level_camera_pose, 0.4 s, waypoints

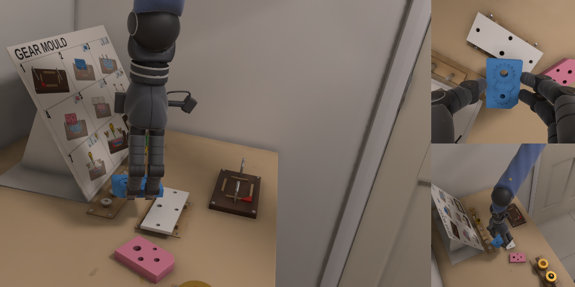R -84 343 628, -1 100 0, 30 0 -95, 49, tips 0 -36 176, 15 35 178, -15 35 178. Base. Camera 1243, 6 38 92, 99 -16 0
R479586407499600500530500405049t500500500i500500500m500500500 B500500500

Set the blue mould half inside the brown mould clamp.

R493583431499600500572500431034t500513497i500491498m500491498
